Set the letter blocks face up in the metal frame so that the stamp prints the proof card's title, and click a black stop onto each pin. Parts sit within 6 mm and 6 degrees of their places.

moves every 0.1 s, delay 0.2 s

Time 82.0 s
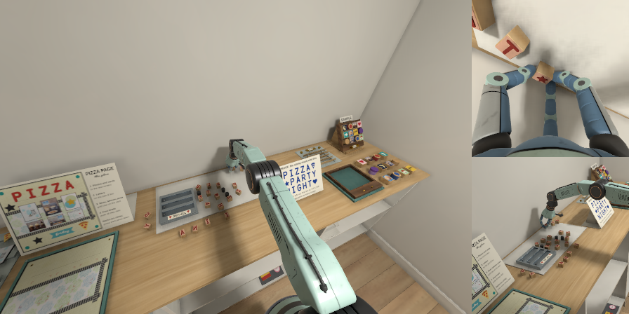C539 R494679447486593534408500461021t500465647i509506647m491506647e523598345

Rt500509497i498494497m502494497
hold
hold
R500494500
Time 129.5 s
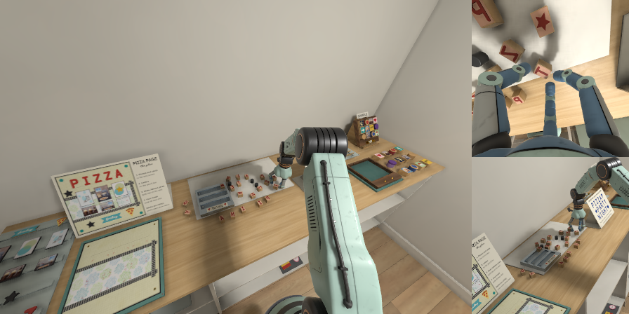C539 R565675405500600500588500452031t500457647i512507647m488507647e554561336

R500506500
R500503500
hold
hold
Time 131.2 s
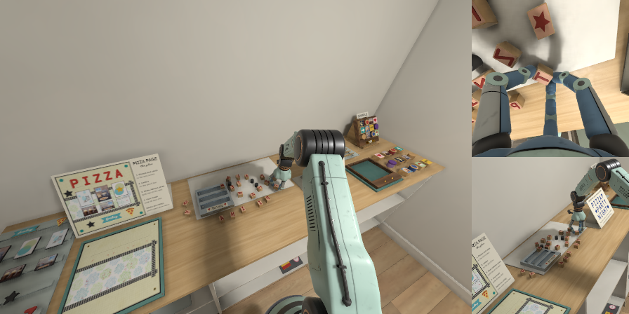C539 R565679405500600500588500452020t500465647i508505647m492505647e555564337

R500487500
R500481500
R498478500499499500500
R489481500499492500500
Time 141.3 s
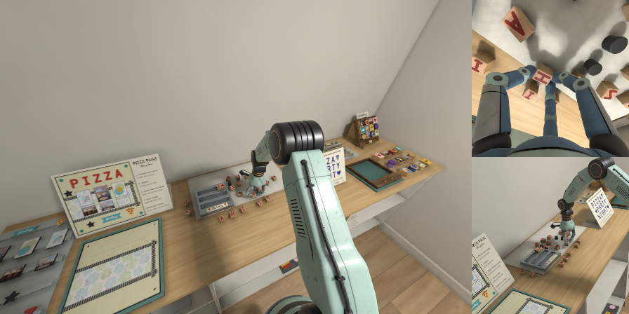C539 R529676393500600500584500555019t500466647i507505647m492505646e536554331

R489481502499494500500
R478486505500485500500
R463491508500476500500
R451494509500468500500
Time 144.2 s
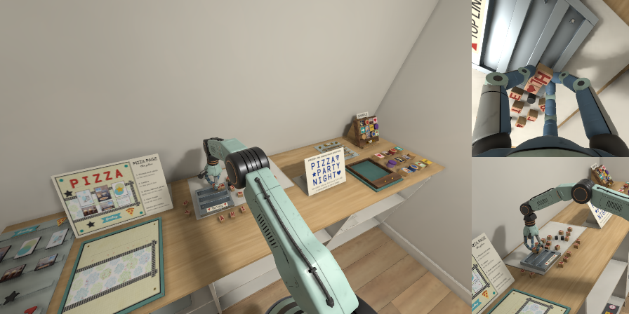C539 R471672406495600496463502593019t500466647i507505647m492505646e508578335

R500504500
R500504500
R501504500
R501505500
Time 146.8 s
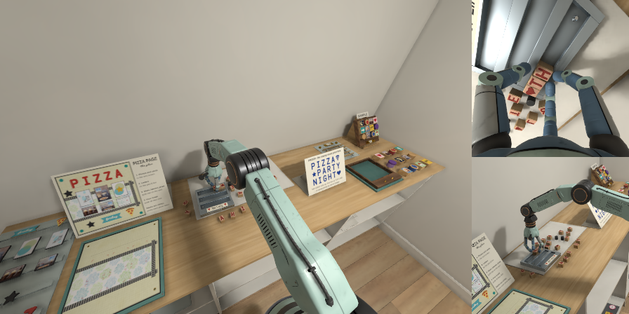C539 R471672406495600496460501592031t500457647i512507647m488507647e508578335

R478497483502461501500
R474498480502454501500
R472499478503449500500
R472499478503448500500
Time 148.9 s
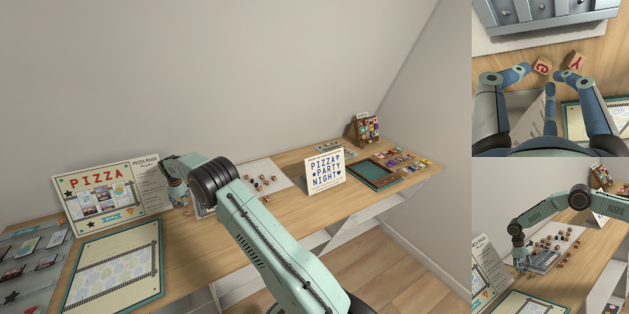C539 R432675376500600500471500404031t500457647i512507647m488507647e487576319

R500513500
R500511500
R500507500
hold
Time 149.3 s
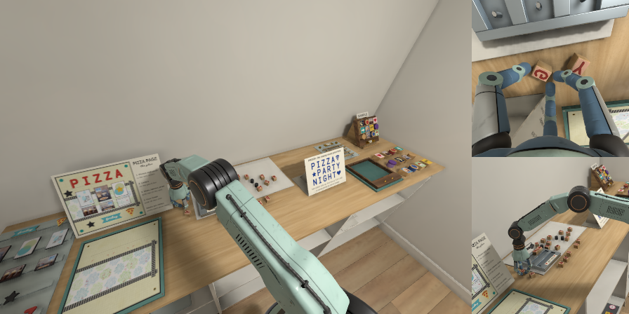C539 R433680376500600500469500405031t500457647i512507647m488507647e487579320

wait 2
Rt500509500i497498500m504498500
hold
Rm503498500
Rt500504500
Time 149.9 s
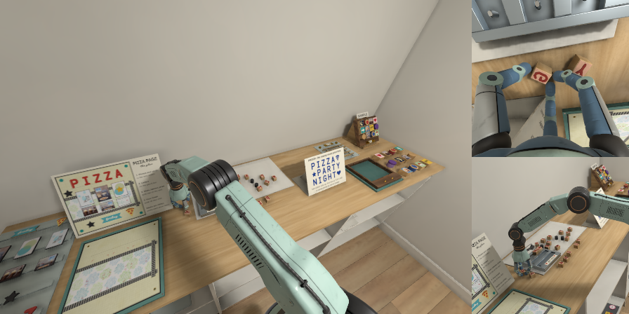C539 R433681376500600500469500405026t500461647i510506647m489506647e487579320

Rt500505499i498499499m502498499
Rt500507498i498498498
Rt500508497i497497498m503496498
Rt500508497i497496498
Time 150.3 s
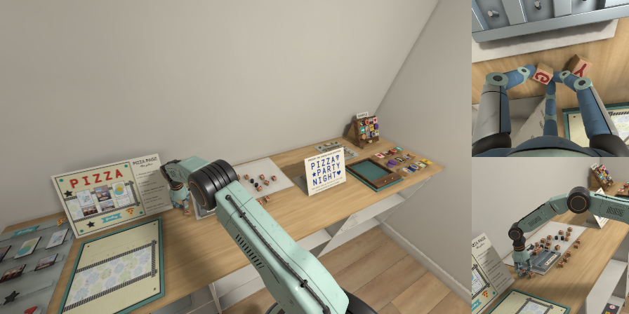C539 R433681376500600500469500405022t500465647i509506647m491506647e487579320

Rt500508497i498494498m502494497
Rt500508498i499493499m502493497
hold
hold
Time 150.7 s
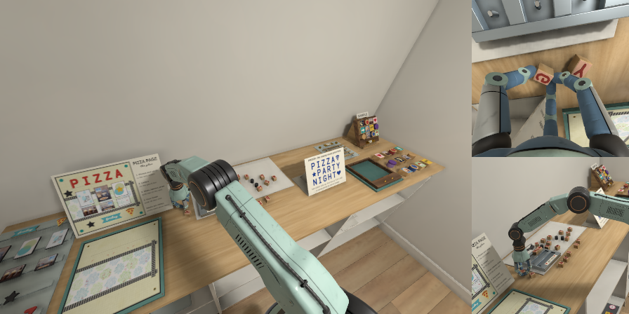C539 R433681376500600500469500405020t500466646i508506646m492506646e487579320

R500493500
R500484500
R500476500
R501473500500502500500
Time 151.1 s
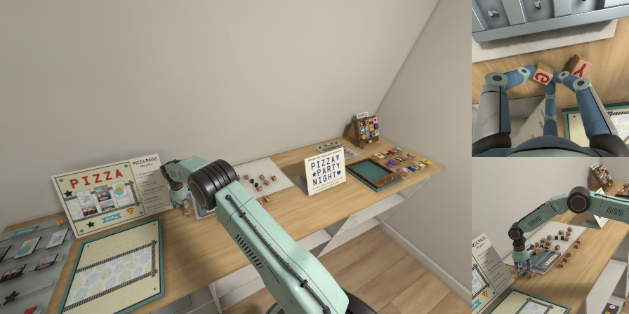C539 R433679376500600500469500405020t500465646i508505647m492505646e487577320

R504477504500509500500
R509485507499518500500
R514492512499529500500
R519495516500540500500
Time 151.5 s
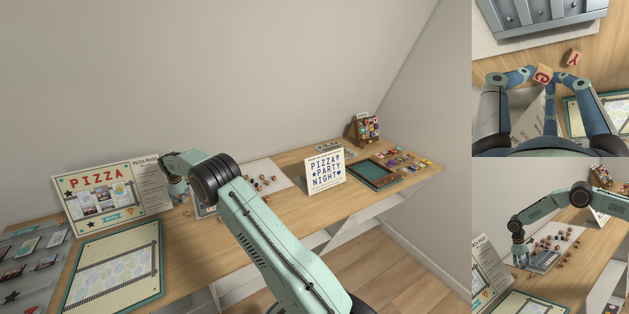C539 R434669377500600500461500408020t500465646i508505647m492505646e489572319

R522498519500547499500
R523499520499551499500
R523500520499552500500
R523500521500552500500
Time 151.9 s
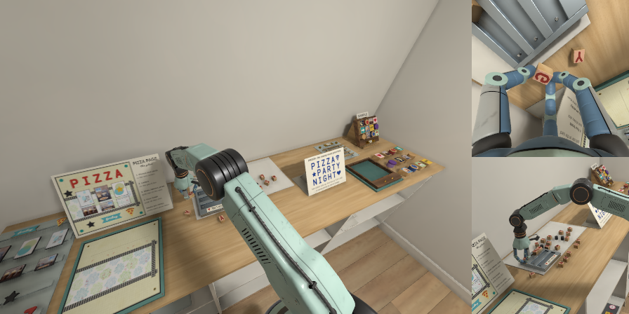C539 R442667384500600500415500448020t500465646i508505647m492505646e494571323

R524500521500552500500
R524501520500552499500
R524501521500553499500
R523500521500552500500
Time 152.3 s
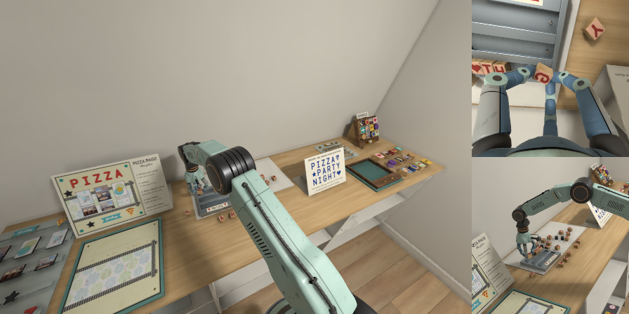C539 R453667393499600500403499522020t500465646i508505647m492505646e499572327

R521501518500546500500
R518502515500540500500
R513502511500530500500
R509501508500520500500
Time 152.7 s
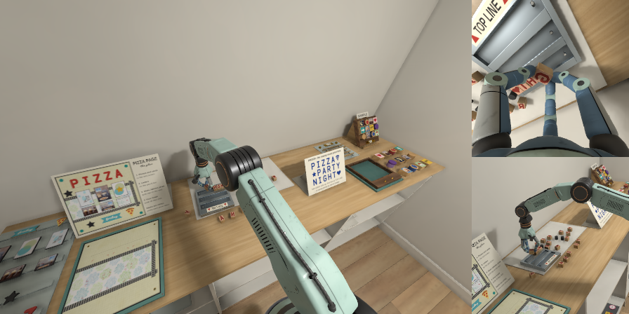C539 R462667401500600500442500582020t500465646i508505647m492505646e504575331

R504501504500510500500
hold
hold
hold
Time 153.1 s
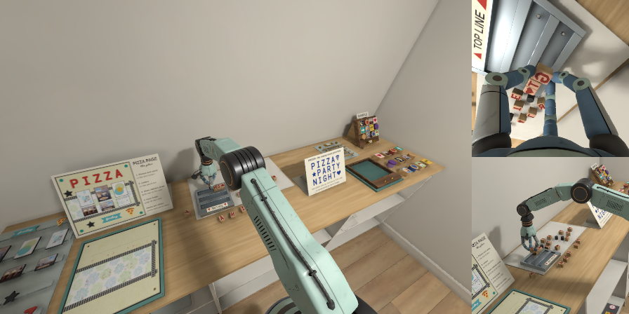C539 R466668404500600500465500594020t500465646i508505647m492505646e505576332

R500499500500500500500
hold
R500500500
hold
hold
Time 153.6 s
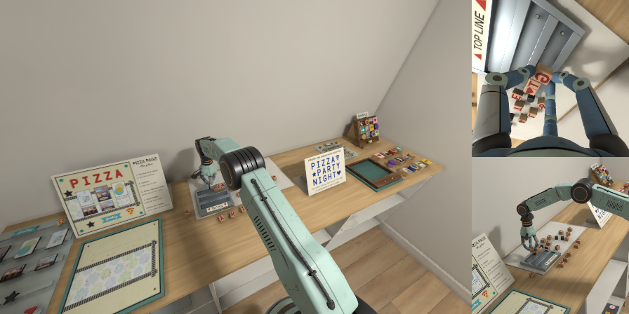C539 R466668404500600500465500594020t500465646i508505647m492505646e505576332

hold
R500501500500500501500
R501503501500500503500
R501504501
R501505500
R500505500
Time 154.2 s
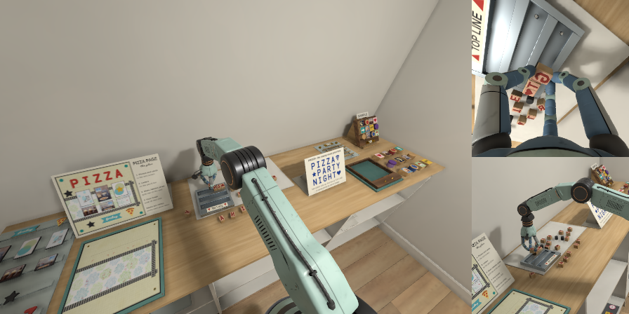C539 R466669404497600500465499594020t500465646i508505647m492505646e506576332

R500505500
R500505500
R500505500
R500505500
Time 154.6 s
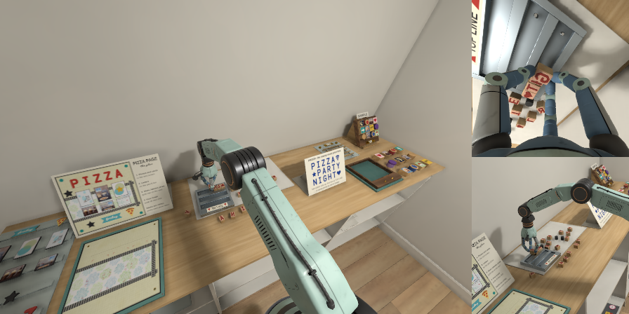C539 R466671404497600500465499594020t500465646i508505647m492505646e506577333

R500505500
R500505500
R500505500
R501505500
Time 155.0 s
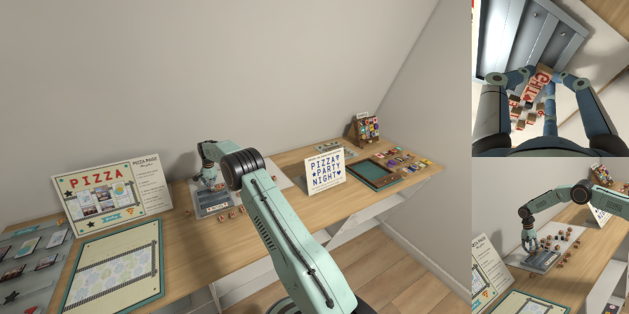C539 R466673404497600500465499594020t500465646i508505647m492505646e505578333

R502505500
R502504501
R501502501
hold
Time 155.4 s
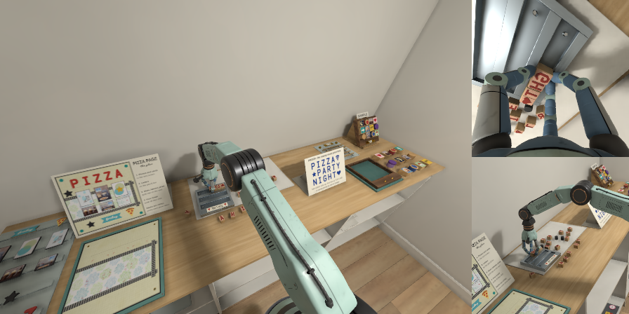C539 R466675404497600500465499594020t500465646i508505647m492505646e505579333

hold
Rt500488500i506503500m494503500
Rt500481499i509505499m491505499
Rt500477498
R500501500t500495500i503502501m497502501
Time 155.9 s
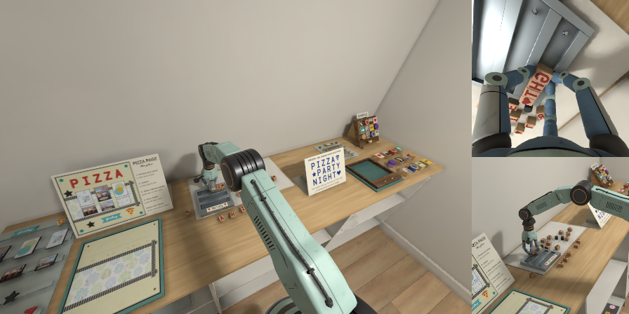C539 R466675404497600500465499594026t500460646i510506646m490506646e505579333

Rt500507501i498499501m502499501
R500500500t500511501m504498501
Rt500507500i497498499
Ri498499500
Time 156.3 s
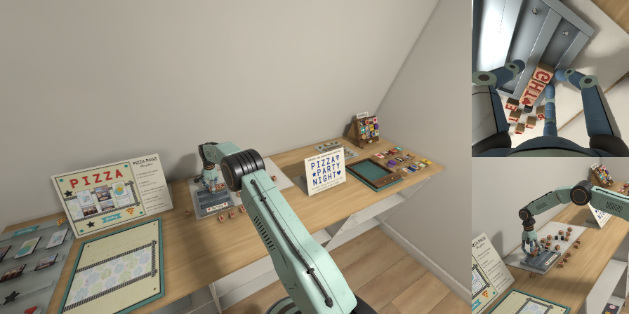C539 R466676404497600500465499594039t500452646i514508647m485508646e505579333

hold
hold
hold
R500494500
R500488499500501500500
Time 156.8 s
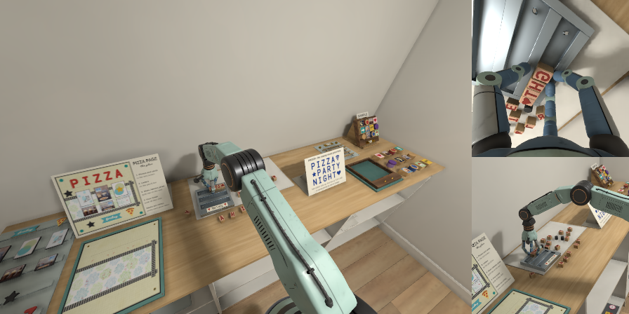C539 R466675404497600500465499594032t500456646i512507647m488507646e505579333

R497488494500508500500
R494491488499518500500
R489495481499530500500
R485497474499539499500
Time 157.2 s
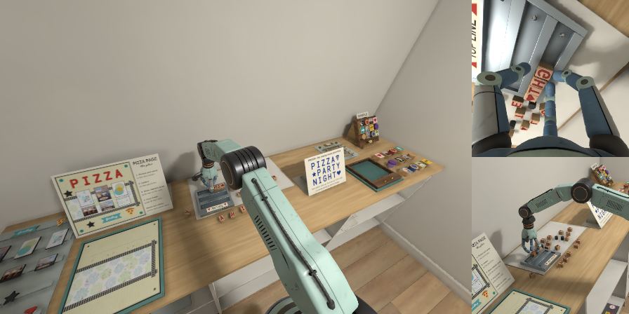C539 R465671402497600500478499598032t500456646i512507647m488507646e505574331

R483498469498546499500
R482499467498550499500
R482500466499553499500
R482500467499551499500
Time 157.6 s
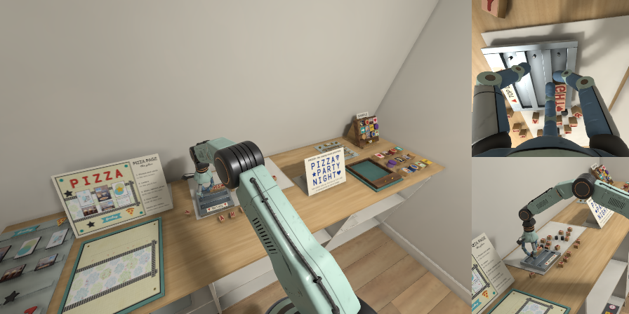C539 R458670389498600500543501590032t500456646i512507647m488507646e501567325

R481500466499551500500
R482501467499551500500
R484506470499547499500
R486511474499540499500
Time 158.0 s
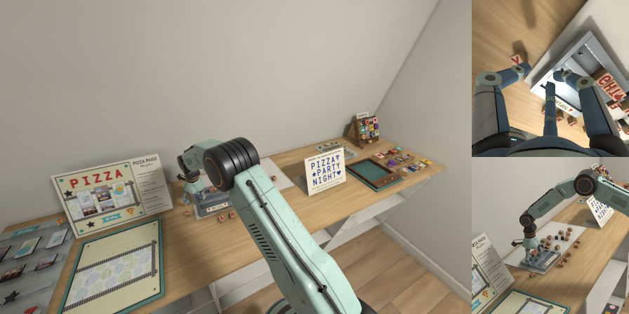C539 R450670375499600501594501535032t500456646i512507647m488507646e497561318

R489511481499530500500
R493507487499520500500
R497504494500510500500
R499501498500503500500
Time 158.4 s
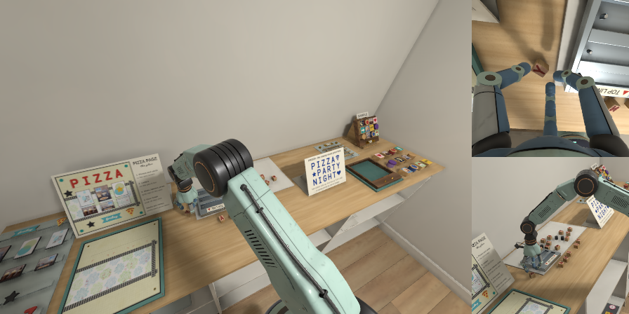C539 R445674366500600500599500490032t500456646i512507647m488507646e493561315

hold
hold
hold
R500504499500502500500
R500508498500504500500
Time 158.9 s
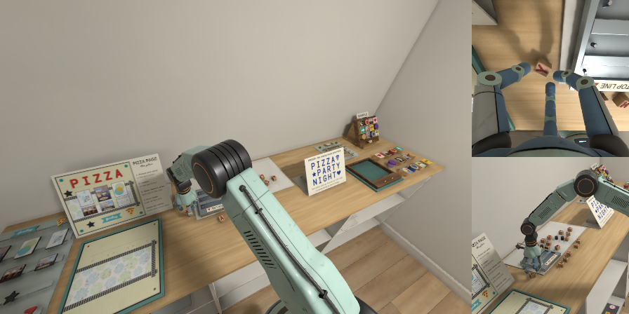C539 R445675365500600500599500487032t500456646i512507647m488507646e493561315

R500512499500503500500
R500513500
R500511500
R500507500
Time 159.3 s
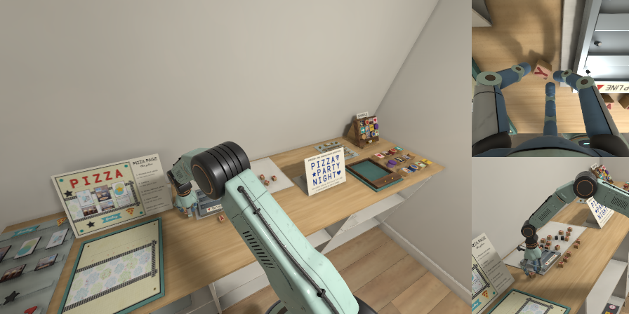C539 R445679365500600500599500483032t500456646i512507647m488507646e492563316

hold
hold
hold
Rt500510500i497498499m504498500
hold
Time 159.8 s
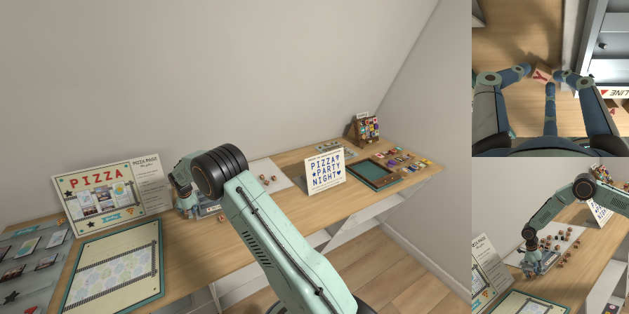C539 R445681365500600500599500483032t500456646i512507647m488507646e492564316

Ri497498500m503498500
Rt500503500
Rt500505500i497498500m502498499
Rt500507500i497497499m502497499
Rt500508500i497496499m503496499
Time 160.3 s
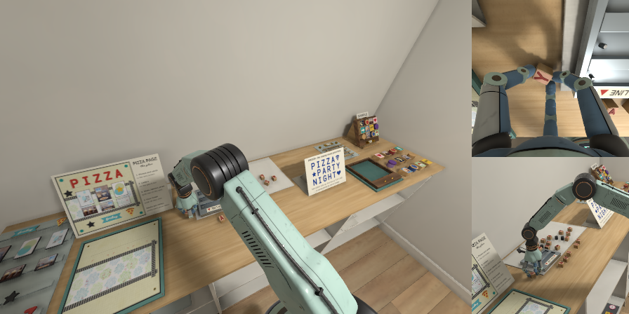C539 R445681365500600500599500483021t500466647i508506647m491506647e492564316

Rt500509499i497496498m503495499
Rt500509497i497495497m504494498
Rt500509496i498494496m504493497
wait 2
R500493500
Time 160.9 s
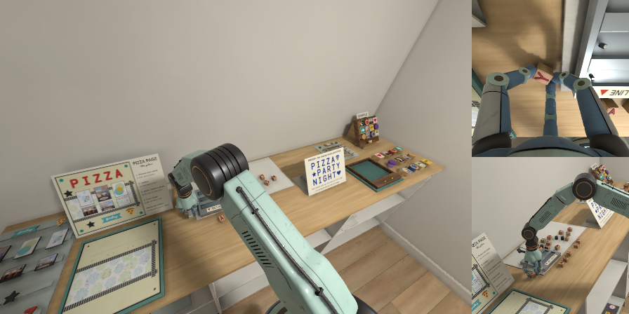C539 R445681365500600500599500483020t500466647i508505646m492505647e492564316

R500484500
R500476500
R501473501500499500500
R506478505500492500500
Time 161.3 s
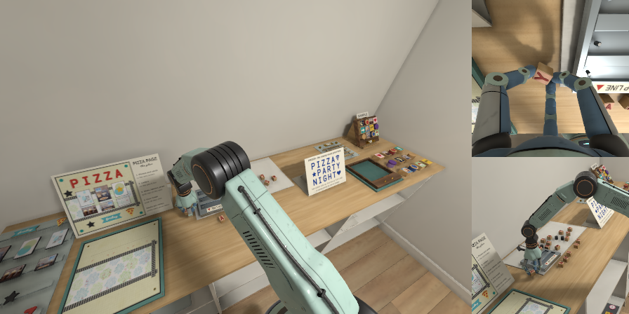C539 R445675365500600500599500483019t500466647i508505646m492505647e493560315

R512485510500482500500
R520492517500470500500
R527494523500460500500
R532497528500452499500
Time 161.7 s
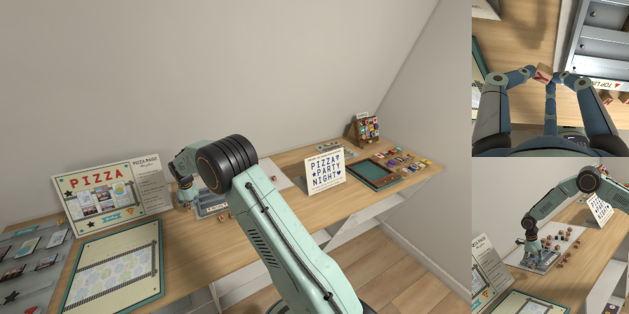C539 R450668369499600500600501509019t500466647i508505646m492505647e497556315

R534500530500448500500
R535501530500447500500
R535500530501447500500
R535500530501446500500
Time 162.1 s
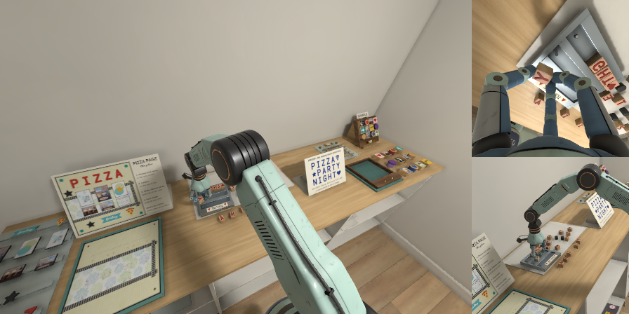C539 R464667381500600499568501574019t500466647i508505646m492505647e505557321

R534500530500447500500
R531501528500452500500
R526503523501459500500
R519502516501470500500
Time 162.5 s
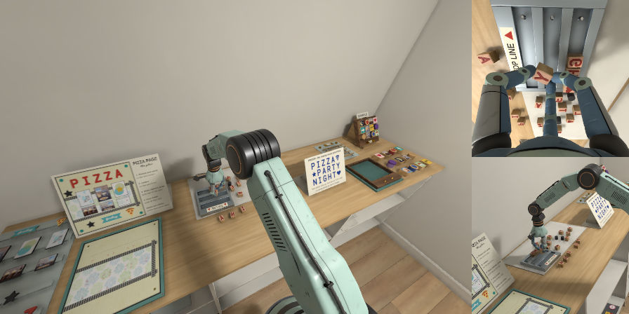C539 R479667394499600499497501600019t500466647i508505646m492505647e512560327

R513501511501480499500
R506501505500490499500
hold
R500500500
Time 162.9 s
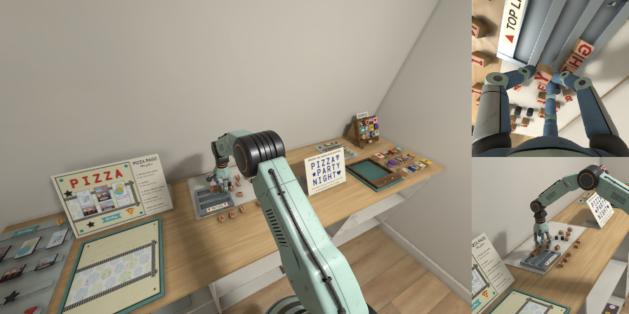C539 R485668399500600500466500594019t500466647i508505646m492505647e514562330

hold
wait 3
R500501500501500499500
R500503500501501497500
R500504499501501497500
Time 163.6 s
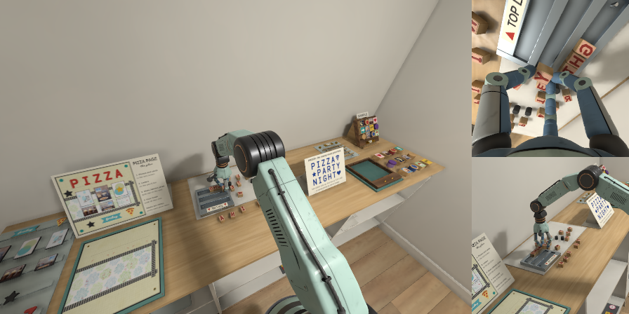C539 R485668399501600500465500594019t500466647i508505646m492505647e514562330

R500505499
R500505500
R500505500
R500504500
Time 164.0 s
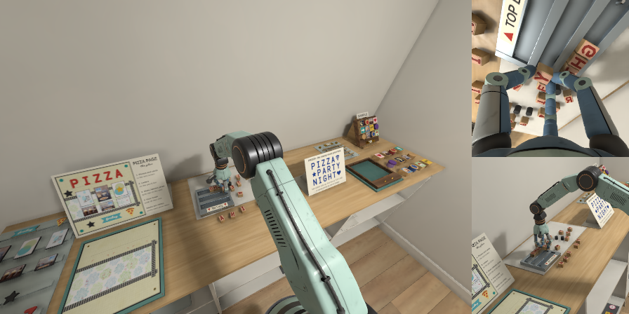C539 R485670399503600501466500594019t500466647i508505646m492505647e513563330

R500505500
R500505500
R501505500
R501504500
